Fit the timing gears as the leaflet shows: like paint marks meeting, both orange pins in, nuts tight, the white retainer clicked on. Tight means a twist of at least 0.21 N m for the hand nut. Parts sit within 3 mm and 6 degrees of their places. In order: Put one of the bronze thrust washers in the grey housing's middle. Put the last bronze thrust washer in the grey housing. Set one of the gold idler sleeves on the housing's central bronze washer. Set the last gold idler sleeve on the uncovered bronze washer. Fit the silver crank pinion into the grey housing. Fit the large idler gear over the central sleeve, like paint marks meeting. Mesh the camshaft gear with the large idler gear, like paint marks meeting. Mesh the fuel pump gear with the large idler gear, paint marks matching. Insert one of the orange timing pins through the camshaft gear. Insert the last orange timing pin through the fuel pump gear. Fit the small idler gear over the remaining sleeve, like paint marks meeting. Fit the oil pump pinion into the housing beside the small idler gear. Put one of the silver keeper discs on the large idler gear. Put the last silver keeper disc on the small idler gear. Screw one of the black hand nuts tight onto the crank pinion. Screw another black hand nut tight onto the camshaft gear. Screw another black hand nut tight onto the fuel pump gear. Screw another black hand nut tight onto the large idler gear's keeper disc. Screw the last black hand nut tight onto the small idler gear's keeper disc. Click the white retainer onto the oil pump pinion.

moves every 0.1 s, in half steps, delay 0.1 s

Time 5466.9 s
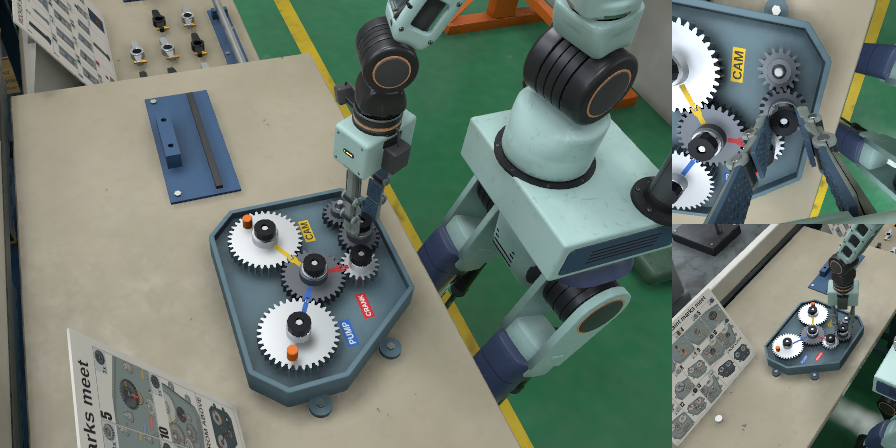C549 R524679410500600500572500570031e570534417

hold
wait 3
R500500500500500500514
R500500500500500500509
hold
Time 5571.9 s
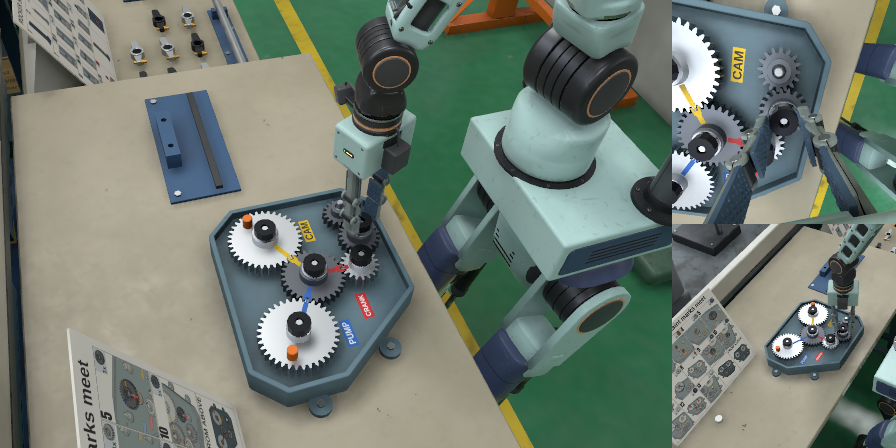C549 R524679410500600500572500570032e570534417

hold
hold
hold
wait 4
R500500500500500500514
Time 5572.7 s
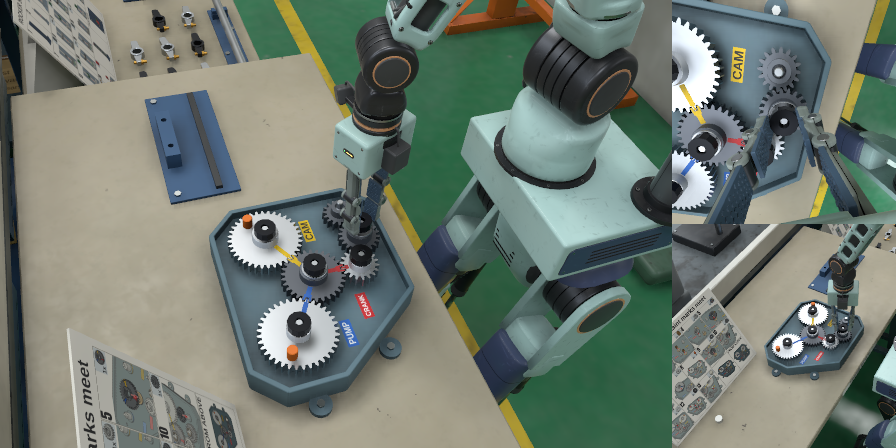C549 R524679410500600500572500570031e570534417

R500500500500500500509
hold
hold
hold
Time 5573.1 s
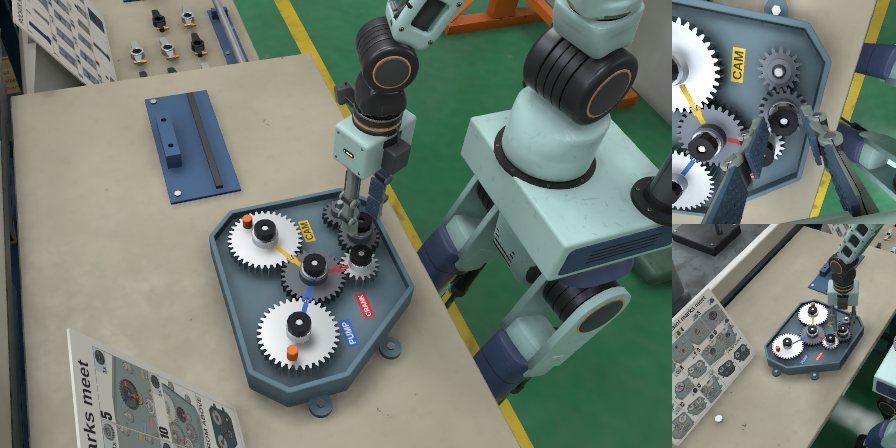C549 R524679410500600500572500570041e570534417

hold
hold
hold
R500500500500500500478
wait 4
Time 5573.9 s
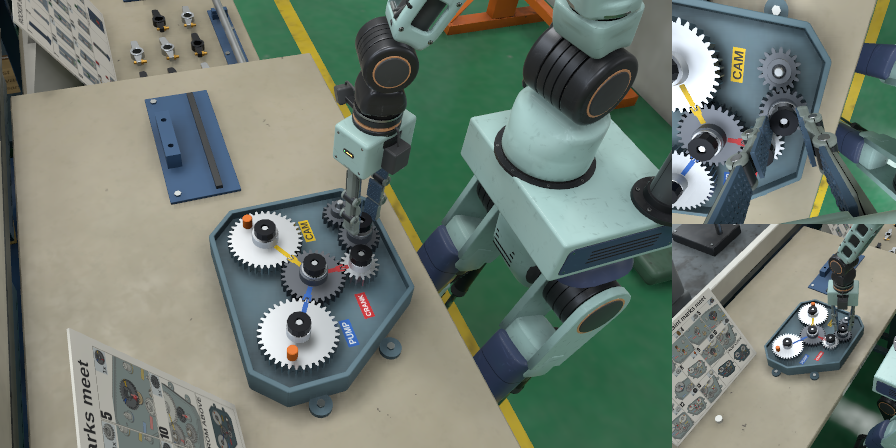C549 R524679410500600500572500570032e570534417

hold
hold
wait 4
R500500500500500500514
R500500500500500500509
